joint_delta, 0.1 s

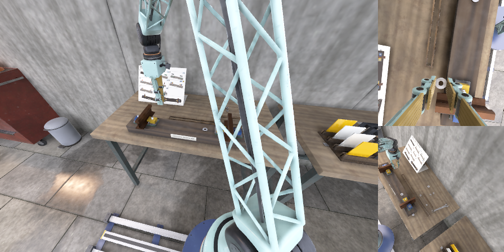R joints -9 28 94 -1 58 -50, 786 111 190, 0 -2 -100, -86 51 -1, 28. Torso joints 10. Base. Head -20 42. Camera 59 182 597, 70 -25 -66, -34 -94 0

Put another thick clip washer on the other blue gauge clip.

R457505473512523535472 B500500500
